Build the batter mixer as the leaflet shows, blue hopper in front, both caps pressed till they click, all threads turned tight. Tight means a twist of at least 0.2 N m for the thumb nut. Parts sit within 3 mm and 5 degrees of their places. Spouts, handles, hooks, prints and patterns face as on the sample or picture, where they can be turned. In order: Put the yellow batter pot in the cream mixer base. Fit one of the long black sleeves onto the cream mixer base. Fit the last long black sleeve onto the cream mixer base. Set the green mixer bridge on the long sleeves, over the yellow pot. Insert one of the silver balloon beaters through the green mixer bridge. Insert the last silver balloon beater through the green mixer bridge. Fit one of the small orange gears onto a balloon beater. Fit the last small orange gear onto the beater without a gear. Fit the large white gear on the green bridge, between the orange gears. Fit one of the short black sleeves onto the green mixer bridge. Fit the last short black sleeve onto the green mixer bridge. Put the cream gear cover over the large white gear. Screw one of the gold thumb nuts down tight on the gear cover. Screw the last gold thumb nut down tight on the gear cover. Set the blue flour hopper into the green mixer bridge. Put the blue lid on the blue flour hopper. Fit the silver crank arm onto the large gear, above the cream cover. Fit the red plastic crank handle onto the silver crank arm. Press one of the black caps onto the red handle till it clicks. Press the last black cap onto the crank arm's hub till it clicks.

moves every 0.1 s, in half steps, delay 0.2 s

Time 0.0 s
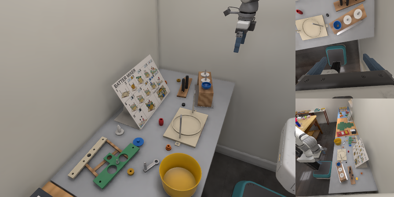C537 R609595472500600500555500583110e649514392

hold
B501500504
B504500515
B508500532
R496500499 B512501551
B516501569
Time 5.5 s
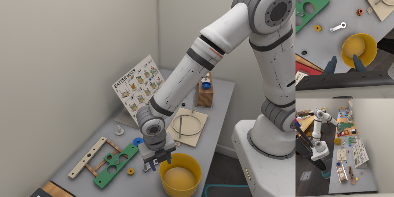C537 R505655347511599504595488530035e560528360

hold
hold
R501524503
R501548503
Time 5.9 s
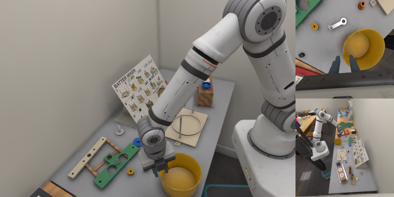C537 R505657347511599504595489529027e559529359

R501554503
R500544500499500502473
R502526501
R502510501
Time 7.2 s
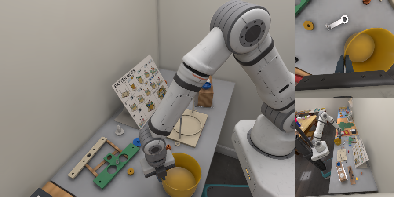C537 R506664348510599503595489528004e553533358

R565418550500514500500
R577422565501518498500
R581428573501520498500
R577434582501520498500
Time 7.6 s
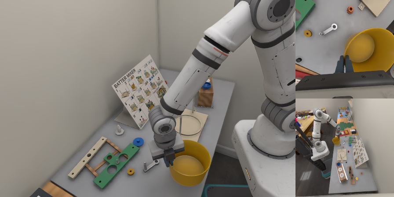C537 R520648359510599502598490517004e571521366

R574438590501522498500
R565444599499522497500
R554450608499524497500
R540456615501524498500
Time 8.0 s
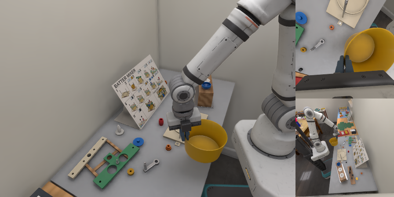C537 R535636378510599499599490502004e593514374

R526464620501524498500
R508476625501524498500
R492488631501524498500
R479504629502522497500
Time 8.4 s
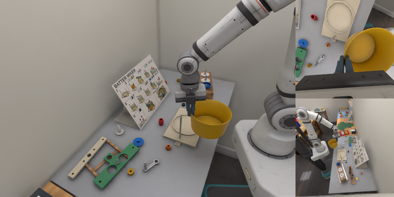C537 R539629404510599497598490484004e601512378

R468520624504522498500
R460546614503522499500
R457568601500520500500
R463590579500518500500
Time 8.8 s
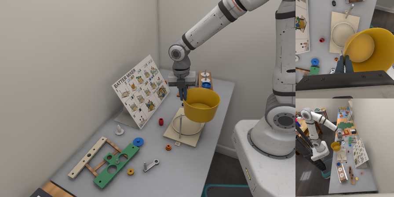C537 R534633426510599497595489470004e588516390

R470604554501516498500
R482596529501512498500
R491574513500508500500
R498546503
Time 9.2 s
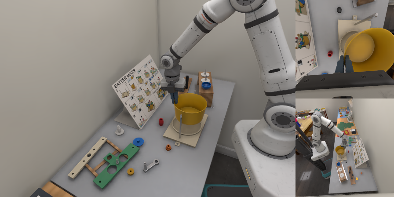C537 R527655439510599495591489459004e572526404

R500526500500502500500
R500510500
hold
hold
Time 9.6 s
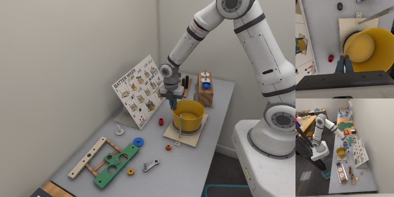C537 R527660439509599495590489458004e568529407

R497508501
R497518501499500497500
R497522501
R500516500
R500510500
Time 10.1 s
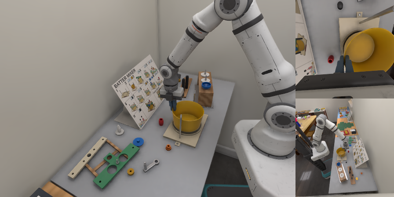C537 R526663439510599495590489458004e565531408

R502504501500500500515
R500500500
R501498498
hold
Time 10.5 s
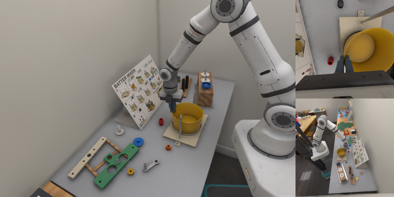C537 R526664440510599495590489458010e565532409

hold
hold
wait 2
R500472500
R503446507
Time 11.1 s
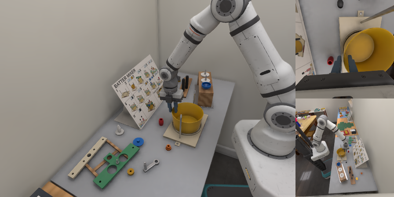C537 R526664439510599495590489458019e565532409

R512430535498498503500
R523430569494498505516
R530444597493496507500
R535460607492496509500
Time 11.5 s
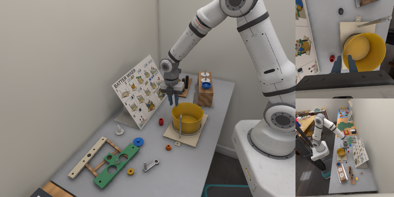C537 R530650449508599493591490459024e573527408

R536474613492496509500
R537482615492496509500
R538488614492494509500
R538494614492494509500
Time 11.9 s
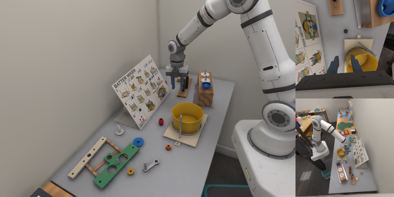C537 R537644470502599487592493462035e579530419

R537500615492496509500
R537508615492496509500
R536522610493496510500
R534534599494496508500
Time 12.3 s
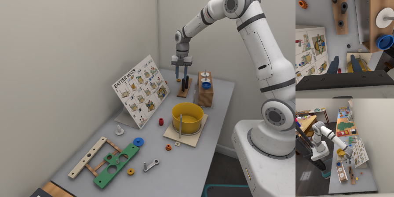C537 R546644498495598479594498466035e583539435

R524544568
R512546535499498502500
R504530512
R501510503500500500500
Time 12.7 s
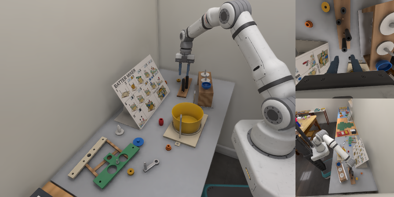C537 R550653510492597476595500468035e584552448

R500500500
hold
R500502500
R500516500
R499532497
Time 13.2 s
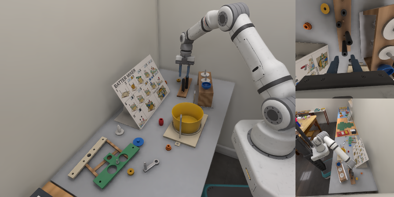C537 R550654510492597477595500468035e584553449

R499538497
R501532498500500500465
R500520500
R500508500
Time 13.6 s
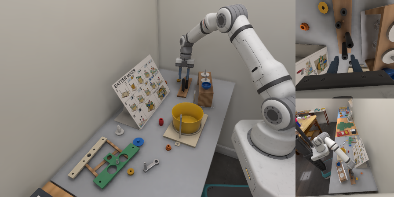C537 R550660510492597476595500468035e583556450

hold
hold
hold
hold
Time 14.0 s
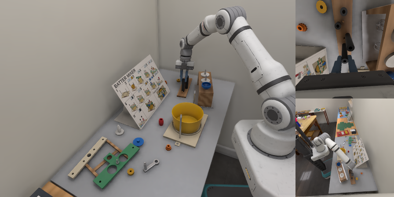C537 R550662510492597476595500468018e583556451

hold
R500470500
R499440494500498500500
R495414465500496500500
R489408432500494500500
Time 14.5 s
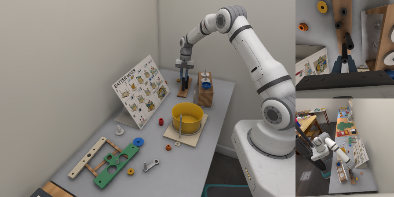C537 R550654509492597477595500469017e584553449

R483412408500490500500
R481424394498488499500
R480434389498488499500
R479438386498488499500
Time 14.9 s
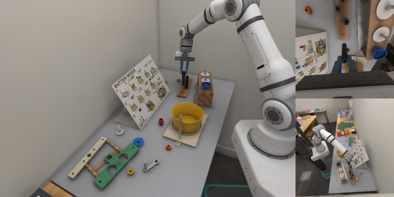C537 R546636489494597477597500476017e585536433

R480442381499488502500
R478446380499488502500
R477450379498488499500
R478454378498488499500
